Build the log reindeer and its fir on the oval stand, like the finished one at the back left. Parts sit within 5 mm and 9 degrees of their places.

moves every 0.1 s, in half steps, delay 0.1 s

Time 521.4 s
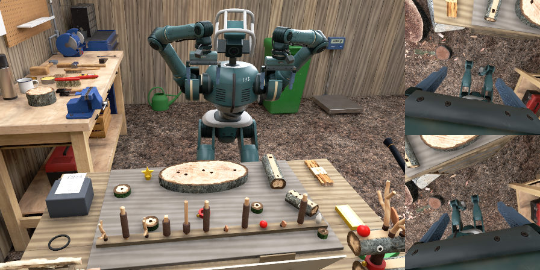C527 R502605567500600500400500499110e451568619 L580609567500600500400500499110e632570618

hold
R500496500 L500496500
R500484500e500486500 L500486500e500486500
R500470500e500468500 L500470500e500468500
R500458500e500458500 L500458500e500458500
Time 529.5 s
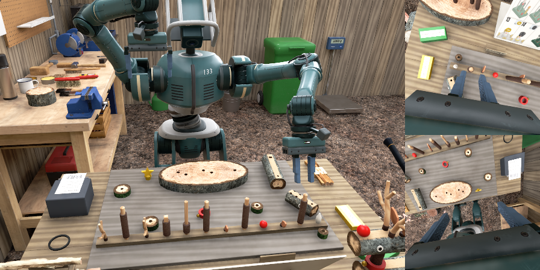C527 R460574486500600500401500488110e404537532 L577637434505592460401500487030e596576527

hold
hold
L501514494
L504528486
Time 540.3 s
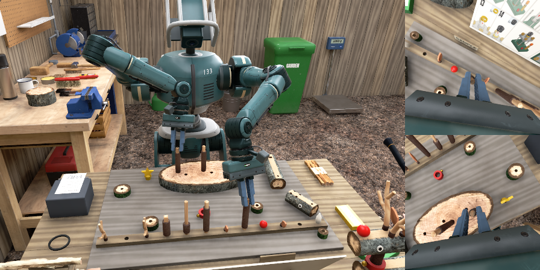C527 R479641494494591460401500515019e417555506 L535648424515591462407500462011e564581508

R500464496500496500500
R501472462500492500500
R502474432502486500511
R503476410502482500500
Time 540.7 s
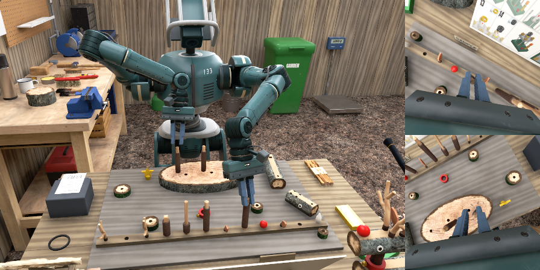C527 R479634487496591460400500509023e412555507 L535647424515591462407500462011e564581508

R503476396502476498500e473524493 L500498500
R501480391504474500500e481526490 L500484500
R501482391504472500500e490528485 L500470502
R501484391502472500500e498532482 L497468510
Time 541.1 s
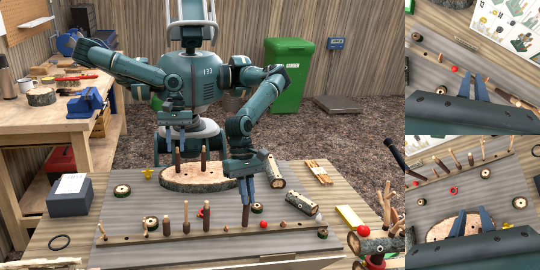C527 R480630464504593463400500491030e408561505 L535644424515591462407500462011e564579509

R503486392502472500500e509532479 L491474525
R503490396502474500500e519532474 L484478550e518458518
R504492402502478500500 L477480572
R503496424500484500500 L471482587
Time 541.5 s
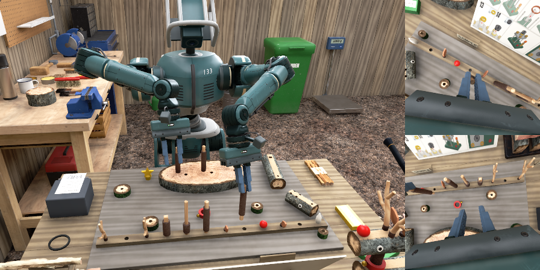C527 R480627441510594466404501473030e411568499 L532639434515591461407499462011e568571513

R502502448500490500500 L468486593
R503502474 L466486596
L466488596
R500500500 L466490596e503460527
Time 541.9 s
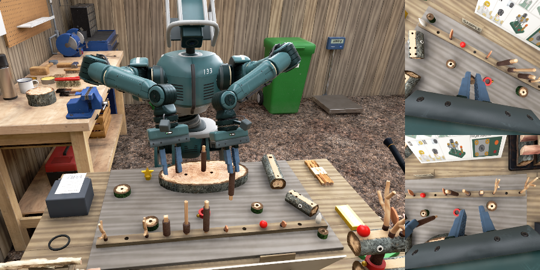C527 R481628434512594467405501469030e414571497 L524636454515591461407499462011e573562519

L468492595
R500500500 L468494597
L468494595
L468496591
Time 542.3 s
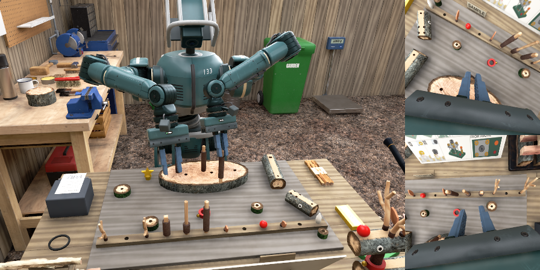C527 R481628434512594467405501469030e414571497 L517634474515591461407499462011e572555524

L469500583e480472514
L478504564e479478509
L484506544e485488504
L493504521e492498501
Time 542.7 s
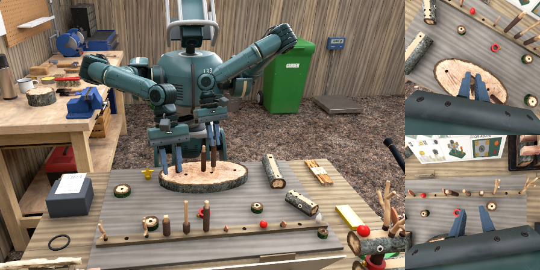C527 R481628434512594467405501469030e414571497 L512635489515591462407499462011e569550526

Le496500500
L500500500
hold
L500502502
L498508504500500498500
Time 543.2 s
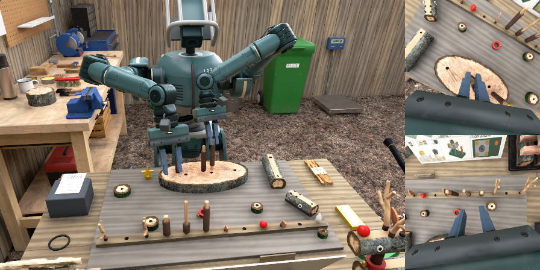C527 R481628434512594467405501469030e414571497 L512635490515591462407499462011e569550526

L495514507498500498500
L497516506
L500516502
L500518500
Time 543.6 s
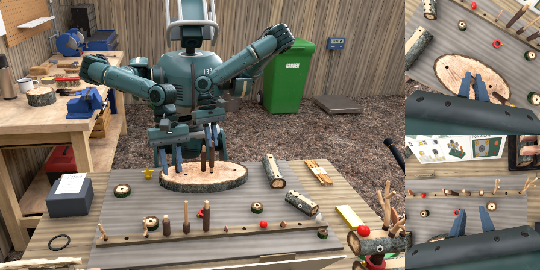C527 R481628434512594467405501469030e414571497 L511638491516591461407500462011e567551525

L500520500
L500526500
L500528500
L500518500
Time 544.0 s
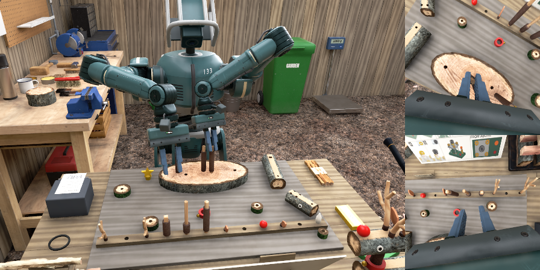C527 R481628434512594467405501469030e414571497 L511643491516591461407500462011e565553523

L500506500
hold
hold
L500502500500500500510
L500502500500500500508
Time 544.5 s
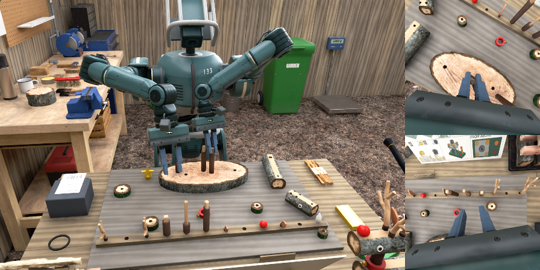C527 R481628434512594467405501469030e414571497 L511644491516591461407500462011e565553522

hold
hold
R506498497 L498488504
R519494494498498500500 L495470511
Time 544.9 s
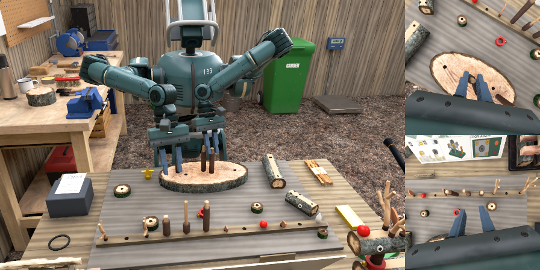C527 R481628434512594467405501469030e415571497 L511643491516591461407500462019e565553523

R540500489 L496462514
R561516479496496500500 L503464510
R574532473494494499500 L521470497502502500500
R576540471494494499500 L545474479504506500500
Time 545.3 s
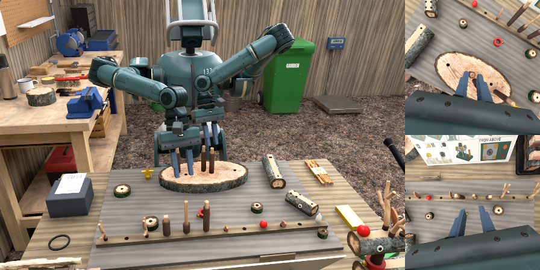C527 R491630430513593465406500466030e422572495 L511636493516591461407500463019e567550525

R565538476494494497500 L567478464504508502509e575510532
R545532481 L582480454504512502500e586518537
R524520487496498500500 L589480451504514500500e588526539
L591484449506514501500e580532538
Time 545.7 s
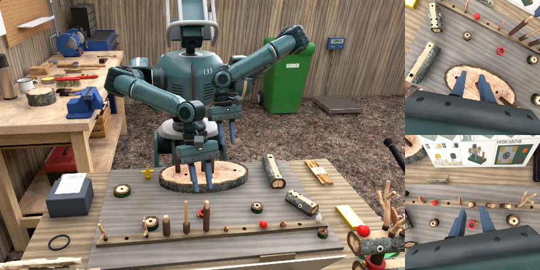C527 R503637425515591462407500463030e436579492 L529631484511592463404500471028e587554534

R502502498 L591486449506516501500e570536535
L591488447504516500500e561536532
L591490449504514500500e547532526
L587492450504512500500
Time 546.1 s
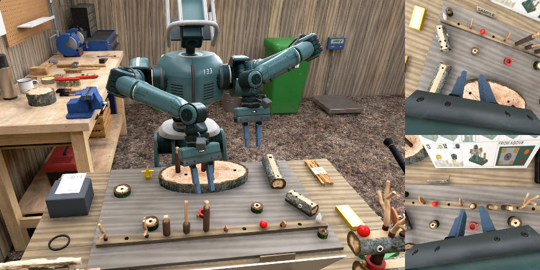C527 R504638425515591462407499463030e436579492 L549629473506594466402499481028e600562541

L574496457504510499500
L555502467502508498500
L531504480
L511502491
